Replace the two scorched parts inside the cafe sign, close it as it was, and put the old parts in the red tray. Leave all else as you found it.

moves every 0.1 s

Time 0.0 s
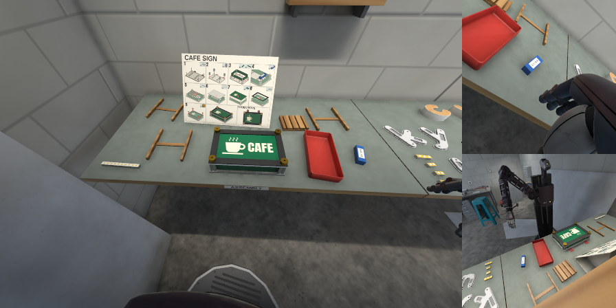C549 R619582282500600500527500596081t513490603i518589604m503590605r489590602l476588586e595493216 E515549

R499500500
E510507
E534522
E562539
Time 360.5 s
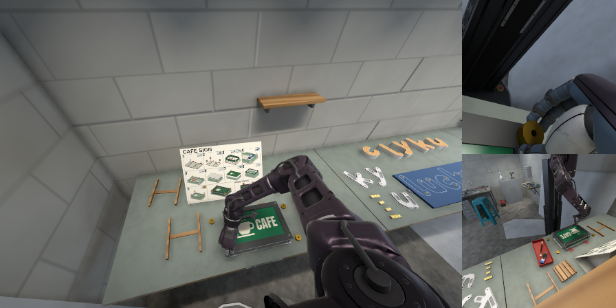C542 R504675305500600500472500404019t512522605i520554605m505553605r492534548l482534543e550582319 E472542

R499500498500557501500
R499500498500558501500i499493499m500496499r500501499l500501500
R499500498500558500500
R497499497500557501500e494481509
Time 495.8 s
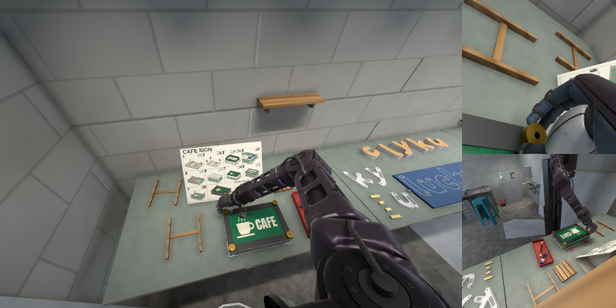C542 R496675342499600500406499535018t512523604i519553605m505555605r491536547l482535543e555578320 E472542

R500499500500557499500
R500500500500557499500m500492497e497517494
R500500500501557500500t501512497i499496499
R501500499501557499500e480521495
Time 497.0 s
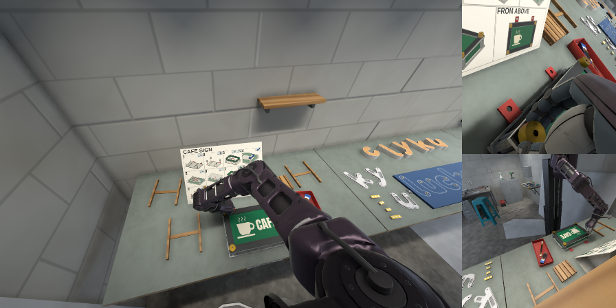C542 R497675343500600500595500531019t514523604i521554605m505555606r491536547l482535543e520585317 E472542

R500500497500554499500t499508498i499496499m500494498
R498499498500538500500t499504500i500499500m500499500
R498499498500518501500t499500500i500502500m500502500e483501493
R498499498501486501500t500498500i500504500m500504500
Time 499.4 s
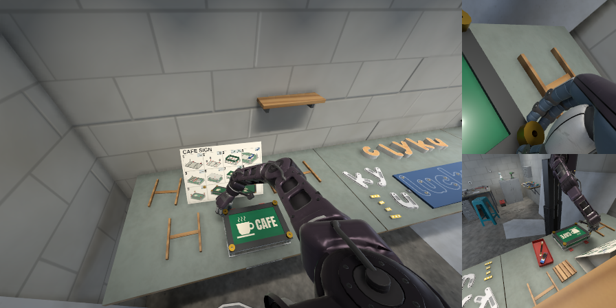C542 R496675343500600500422500437022t513520605i520555606m505555606r492534555l482533550e537586319 E472542

R499499498500477500500t500505499i500498499m500498499
Rt500511497i499497498m500497498r500500499l500501498
R501499499500497499500t501516496i499495498m500495498r500500497l501500498
R500499499m500495498l501500498
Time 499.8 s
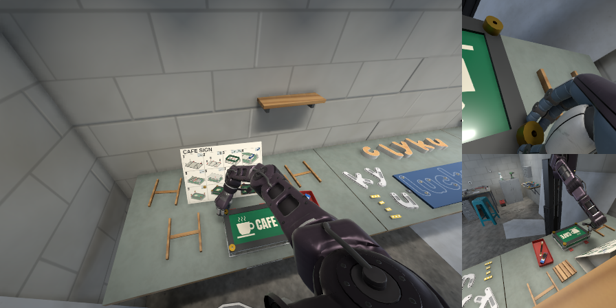C542 R496675343500600500437500422020t512522605i520554605m505554605r492534554l482533549e530589317 E472542

Rt502513497l501500498
R499499498500503500500i499493498m499494497r500500498l500500498
R500499498501520500500r500500498l500500498
R500499499501540500500r500500498l500500498
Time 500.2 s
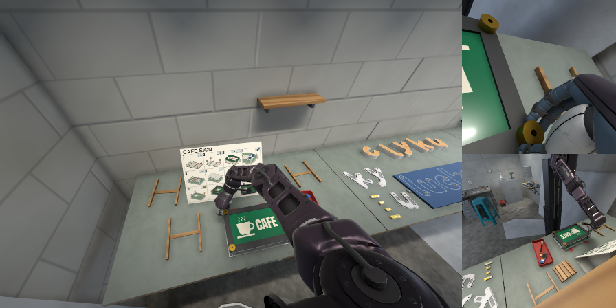C542 R497675343501600500429500429019t512522605i520554605m505553605r492534552l482533547e534588318 E472542

R500499498500553501500
R500499498500557501500r500500498l500500498
R499498498500557500500
R499498498500558500500
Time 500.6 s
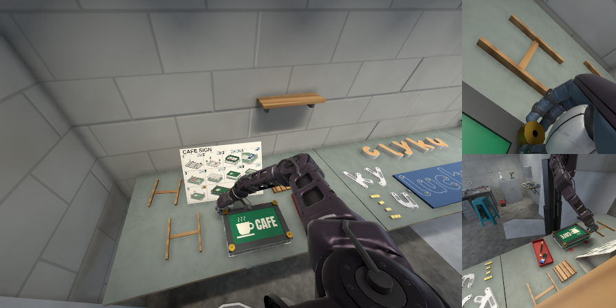C542 R496675343500600500401500489019t511522605i520554605m504554605r492534550l482533545e552580320 E472542

R498499498500558501500t504513496r500501498l500501499
R499499499500558501500e504500499
R499498498500557500500
R499498498500557499500
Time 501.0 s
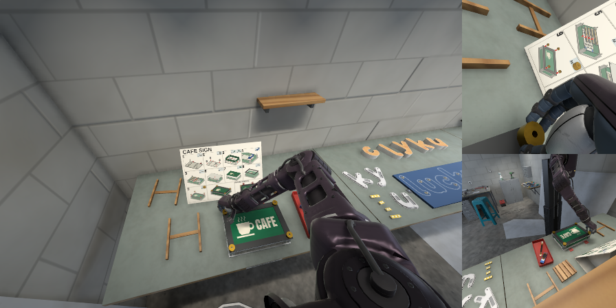C542 R496675343500600500432500574019t511522604i520553605m504553605r492535548l482534543e554579319 E472542

R499499498500557499500
R499499498500557500500
R499499498500558500500e471518497
R499499498500558499500
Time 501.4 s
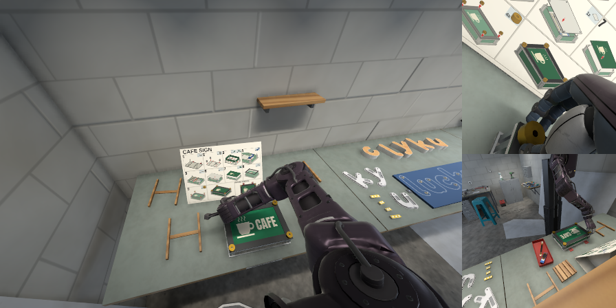C542 R496675343499600499497501600019t512522604i520554605m504554605r492535548l482534543e546587318 E472542

R499499498500558499500e458508499
R499499497500558499500e450495503
R499499498500557499500e447488503
R499498498500557499500e449490499
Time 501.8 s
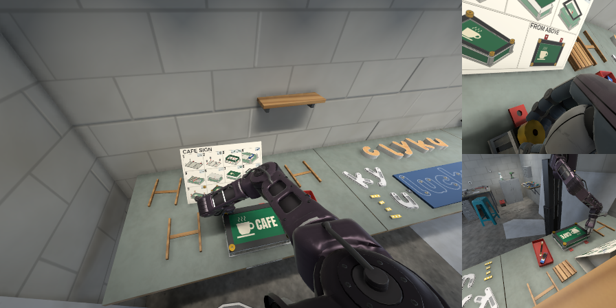C542 R497675343500600499579501561019t513523604i521554605m504554605r492535548l482534543e528587318 E472542

R499498498501557499500e456495493
R500498498500557499500t502510498m501495499r500501499l500501500e460500489
R499498498500543500500t501504499i499497499m500498499e470502490
R498498499501523500500t499500500i500501500m500501500r500499500l500499500
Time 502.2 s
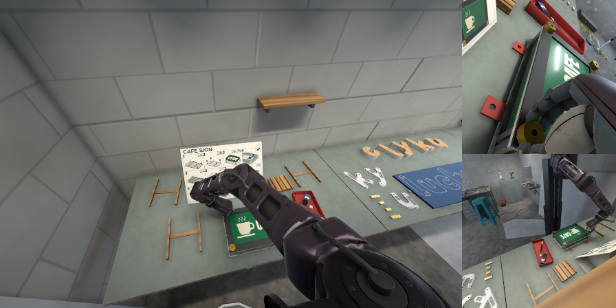C542 R497675343500600500600500491019t513522604i521554605m505554605r492535547l482535543e512586314 E472542

R498498499500493500500t500497500i500503500m499503500r500499501l500499500e497493502
R500499499500464500500t500497500i500503500m500502500
R500499499500449500500
R500499498500445500500e522485513
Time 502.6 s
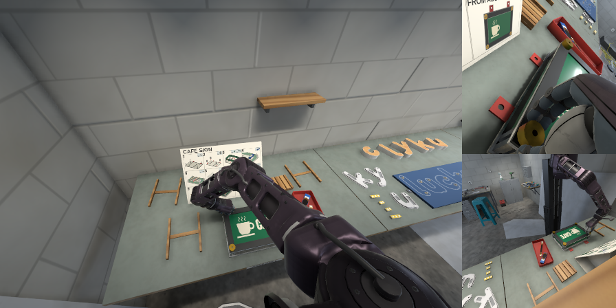C542 R497675343500600500596500528025t513520604i521558605m505557605r492534548l481534543e514580318 E472542

R500500498500445500500i500501500m500501500r500500502l500500502e533495511
R500500498500445500500r500500503l501500503e543503508
R499500498500445500500i499501500m500502500r500499503e550507504
R499499499500445501500r500498503l501498503e555509500
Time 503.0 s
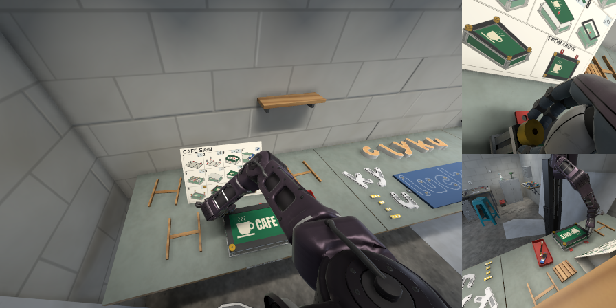C542 R497675343501600499546500589027t513520604i521559605m505558605r492534551l482534546e530580321 E472542

R499499499500445501500m501501500r500499502l500499502e556509496
R500499500501445501500r500500502l500499502e551503495
R500499500501446501500e542497495
R500500500501445500500r500500501l500500501
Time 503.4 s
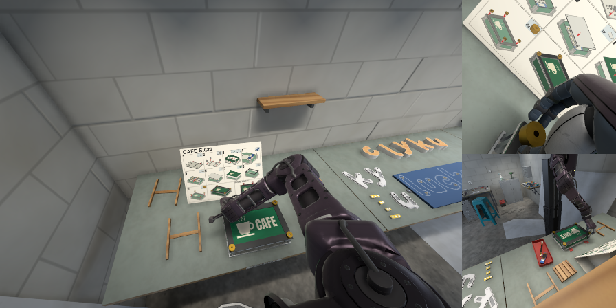C542 R496675343500600500468500595027t513520604i520559605m505559605r492533553l482532548e550582320 E472542

R500500500501445500500r500500501l500500501
R501500500500445500500r500500501
R501499501499447500500
R501499501499449500500t500503500i500496500m500496500r500501502l500501501
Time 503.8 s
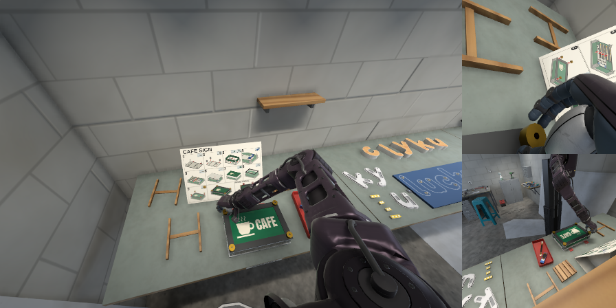C542 R496675343500600500410500543027t513520604i520559605m506559605r492533554l482532549e554578320 E472542

R500500500500448500500t500504500i500495500m500495500e493510498
R500500499500448500500i500495500m500495500
R501500499499461500500t499500500i500494500m500495500
R499499499499477500500i500496500m500499500
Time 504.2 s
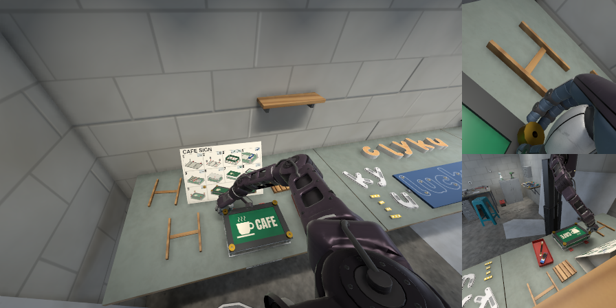C542 R496675343500600500403500475022t513521604i520555606m506555606r492534556l482533550e549582319 E472542

R499499499500490500500t500505499i500498499m500497499r500500499
R500500498500497500500t501511498i499497499m500497498r500500497l501500498
Rt501514497i499496498m500495498
R500499498i499495498
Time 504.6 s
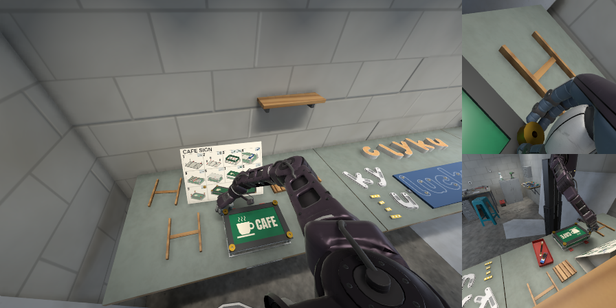C542 R496675343500600500406500466020t513522604i520554606m506554605r492534554l482533549e547583319 E472542

R499499498500502500500t501512497i499493498m499493498r500500498l500500498
R499499499500518500500r500500498
R499499499500539500500r500500498l500500498
R500499499500552500500t501513497m500495498r499500498l501500498
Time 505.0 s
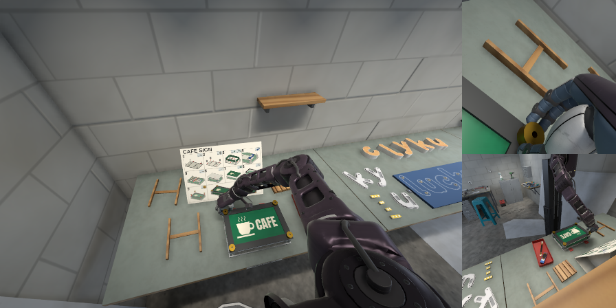C542 R496675343500600500401500483019t513522604i520553605m505553605r492534552l482533547e552581319 E472542

R499499499500555500500
R499499499500555500500t502513497r500500498l500501498
R499499499501555500500e502505498
R499500499501555500500
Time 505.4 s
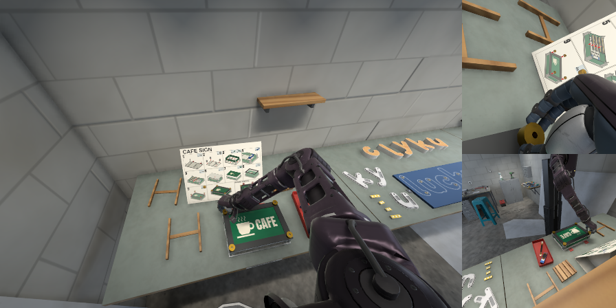C542 R496675343499600500425499567019t512522605i520553605m505554605r492534549l482534544e554578320 E472542

R500500498500555499500t503513497r500501498l500501499
R500500498500554499500e482518496
R499500498500555500500e474517497
R499500498500555500500e468515497
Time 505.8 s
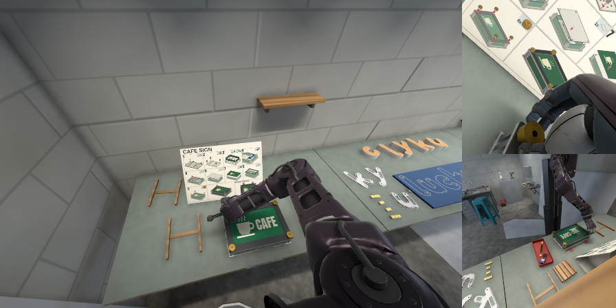C542 R496675343500600500496500600019t513523605i520554606m505555606r492535548l482535543e548585318 E472542

R499500498500556500500m500493497r499501499l500500499e464513497
R499500498500555499500e457505499
R499500498500555499500e452497501
R499500498500556499500e451492500
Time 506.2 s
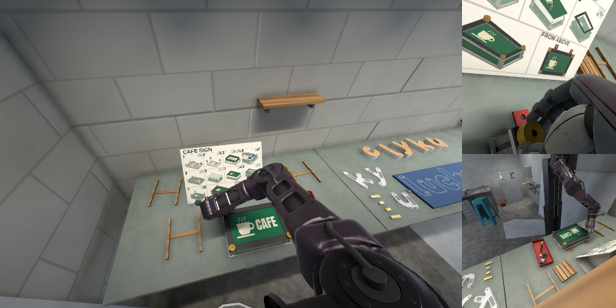C542 R497675343500600500569500573019t514523605i520554606m505554605r491536547l482535543e531588318 E472542

R499500498500556500500e454493496
R499500498500555500500e458497492
R499500498500553500500t501510497i499493498m500495498r500501500e462501488
R498499498500541500500t500504499i499497499m500498499
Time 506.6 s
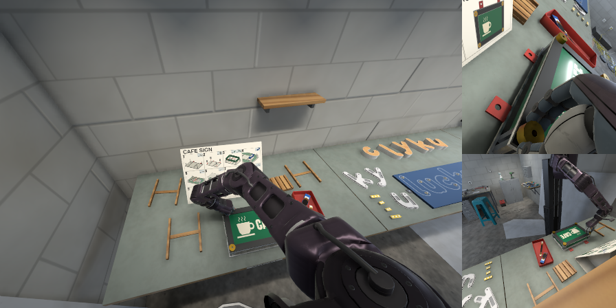C542 R497675343500600500600500501019t514522605i520554605m505554605r491536547l482535543e514586315 E472542

R498499498500522500500t500499500i500501500m500501500r500499500e484503492
R499500498499492500500t501497500i500503500m500502500r500499500
R499499498500464500500t501496500i500504500m500504500
R500499499500449500500t500497500m500503500
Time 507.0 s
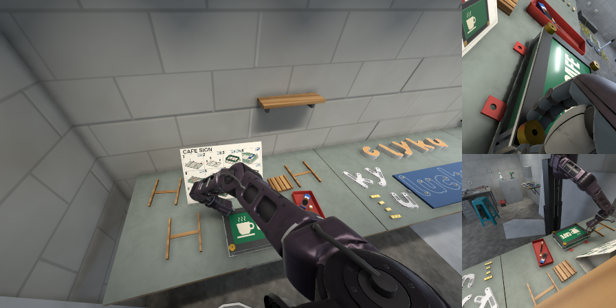C542 R497675343500600500600500497023t514521605i520556606m505556605r491535547l482535543e512583316 E472542

R500499499499445500500t500499500e523485514
R500500498499445500500i500502500r500500502l500500502e535496511
R499500498500445501500t499501500i500501500r500499503l500499503e544503508
R499500498500446501500r500499506l501498505e549507504
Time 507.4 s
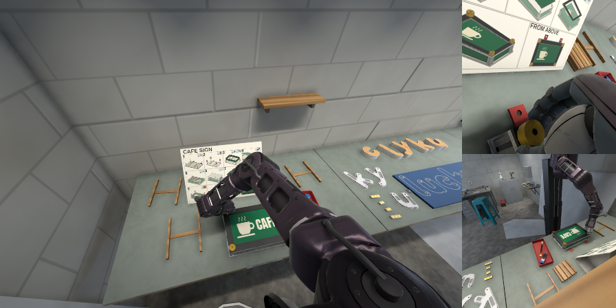C542 R497675343501600499572500569028t514519605i520559606m505559605r491535548l481535543e525580321 E472542

R499499498500446501500r500499505l500499503e553508501
R499499499501445501500l500500503e555507497
R500499500501445501500r500500502l500500501e550502496
R500499500501445501500r500500502l501500501e541496496
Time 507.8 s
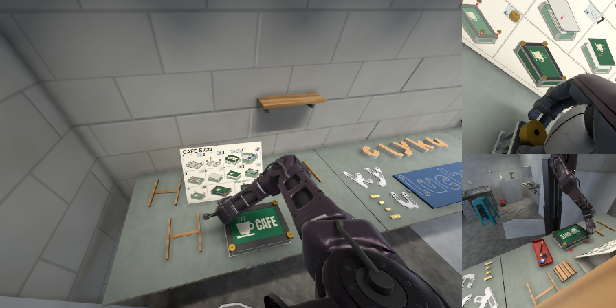C542 R496675343500600500491500600027t513519605i520560606m505559605r491534553l481533548e545582320 E472542

R500500500500445500500l501500501e534493496
R501500500500445500500
R501500500500445501500l500500501
R501500500500447500500
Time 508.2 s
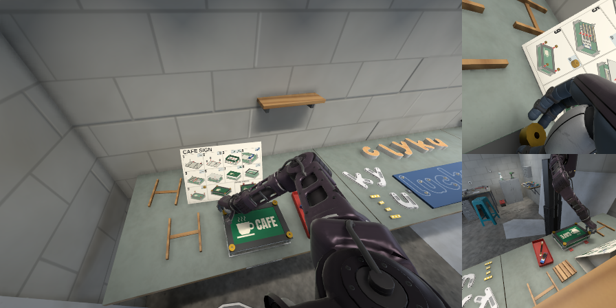C542 R496675343500600500428500570027t513519605i520560606m505559605r492534555l482533549e555579319 E472542

R500500501500449500500t500504500i500495500m500496500l500499501
R500499501500449500500t500505500i500494500m500495500
R500499500500449500500t499500500i500494500m500495500e485512499
R500499500500461500500i500494500m500495500
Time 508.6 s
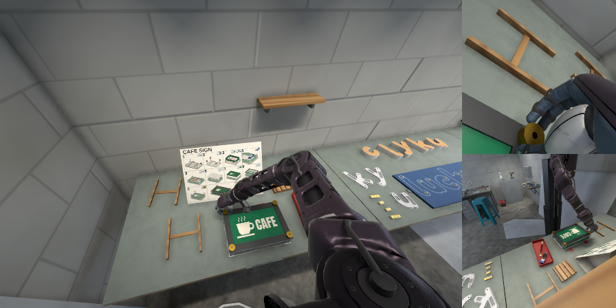C542 R496675343500600501400500491022t514521605i520554606m505555606r492534555l482532550e551580320 E472542

R500500499499478500500i500494500m500500499
R499500499499508500500t500505499i499497499m500498499
R500500499500537500500t501510498i499496498m500497498r500500499l500501499
R501499499501548500500t501512497m500496499r500500497l501500498
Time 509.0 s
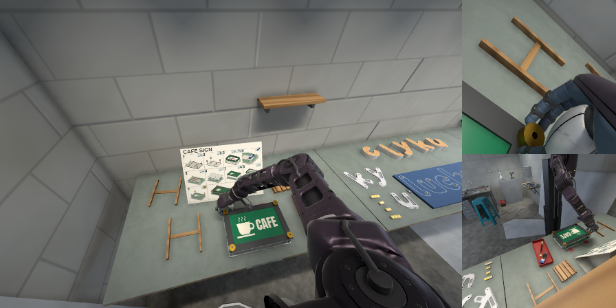C542 R496675343500600500400500497020t512520605i521552606m505554605r492534555l482533550e552580320 E472542

R500499499500546500500
R499499499500544500500t502510498i498494498m500494498l501501498
R499499499500545500500t503511498i498493498m500493498r500500498l501500498
R499499499500549500500m500493497r500500498
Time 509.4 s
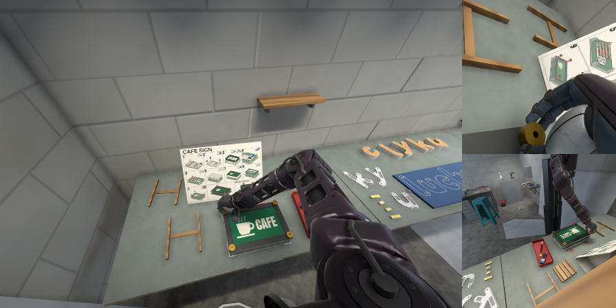C542 R496675343500600500415500552019t512522604i520553605m505555605r492534552l482533547e554578320 E472542

R499499499500555500500t503512497r500500498l500500498
R500499498500558499500r500500498l500500498e484518497
R500499498500559499500t502512497r500500498
R499500498501559499500e471520495
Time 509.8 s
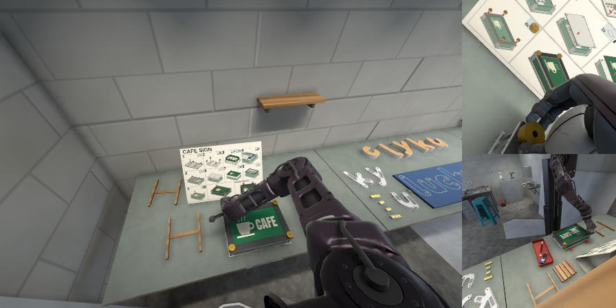C542 R496675343500600499489501599019t513522604i520553606m505554605r492534550l482533545e549585318 E472542

R499500498501558499500r500501498l500501499e465517495
R499500497500558500500e456505500
R499500497500559500500e448494502
R499500498500559499500e446490500
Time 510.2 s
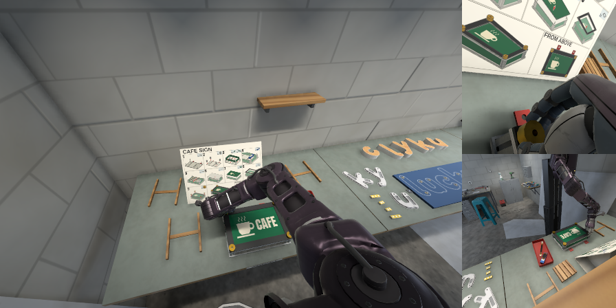C542 R497675343499600500568501574019t514523604i520554606m505554605r492534548l482534544e531587318 E472542

R499499498500559499500t500510497i498491497r500501499l500501499e449491496
R499499498500559500500e455498492
R499499498500558500500t499509498i499493498m500494498e462505486
R498499498500543500500t500504499i500498499m500498499
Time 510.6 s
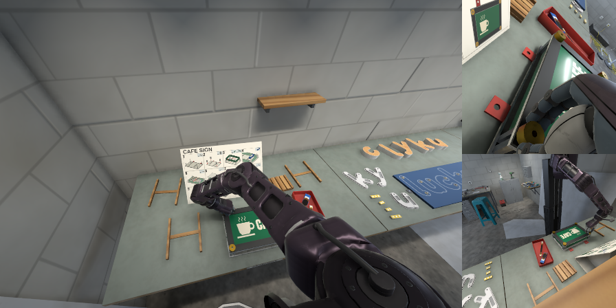C542 R497675343500600500600500497019t514521604i520553605m505553605r492535547l482535543e513586315 E472542

R498499498500524500500t500501500i500502500m500501500r500499501l500499501
R498499498500510500500t501498500i500504500m500503500
R498499499501503500500t500497500i500504500m500504500
hold
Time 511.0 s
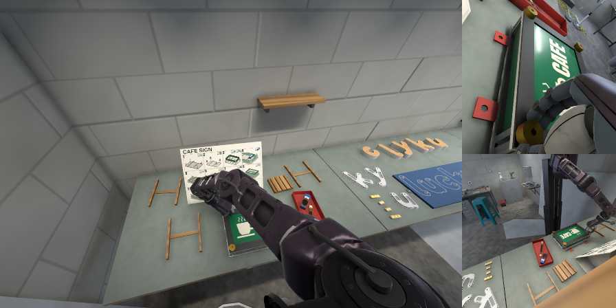C542 R497675343500600500597500475025t514520604i521557606m506557605r492534548l482534544e509588312 E472542

Rt500499500
hold
Ri499502500r500500501l500500501
R500499499500492500500t499501500r500500503l501499503
R500499499500471500500i499501500m500501500r500499503e507482512
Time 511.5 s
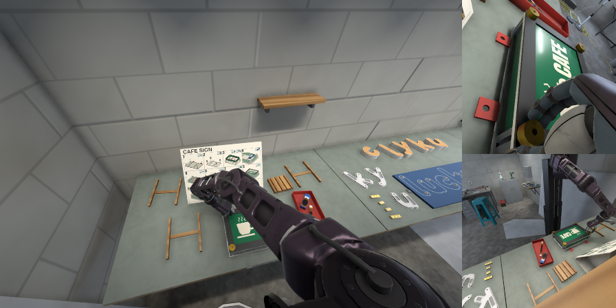C542 R497675343500600500597500476027t514519604i520559605m506558605r492534549l481534544e509587313 E472542

R501500498500454500500r500498503l500500502e516479516
R500499498500447500500r500500504l500500501
R499499498500445500500l500500501e525488513
R500499498499445500500l500500501e535496511
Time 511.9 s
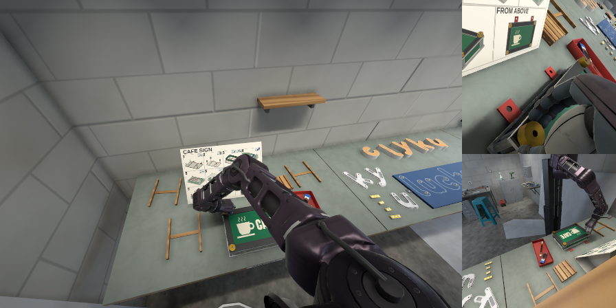C542 R497675343500600500587500549027t513520604i520560605m506559605r492533554l482533547e517580319 E472542

R499500498499445500500l501499502e545504508
R499500499500446501500r500500501e550507504
R499500498501446501500l500500501e554508500
R499499499501445501500l500500501e556508496
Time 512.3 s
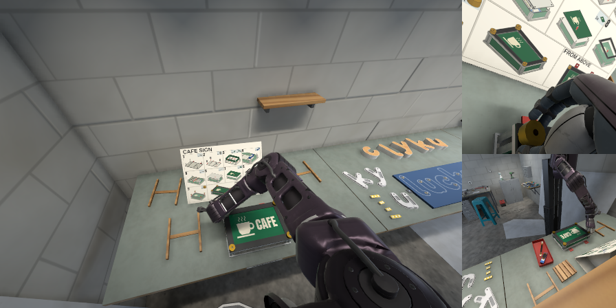C542 R496675343500600499535501594027t513520604i520560605m506559605r492534555l483532549e536582321 E472542

R500499499501445501500e550502495
R500499500501445501500l500500501e541496495
R500500500500445500500
R500500500500445500500
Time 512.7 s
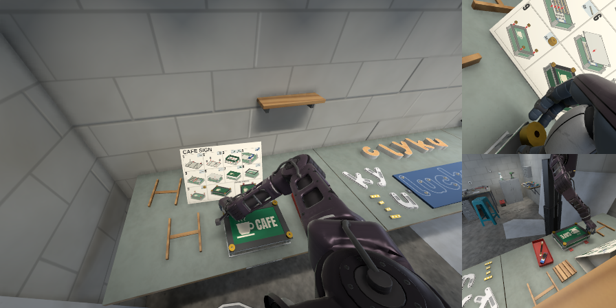C542 R496675343500600500448500585028t513520604i520560605m506559605r492534555l482533550e552581319 E472542

R500500500500446500500
R501500500500448500500
R501500500500449500500t500505500i500495500m500496500
R500500500500449500500e492510498
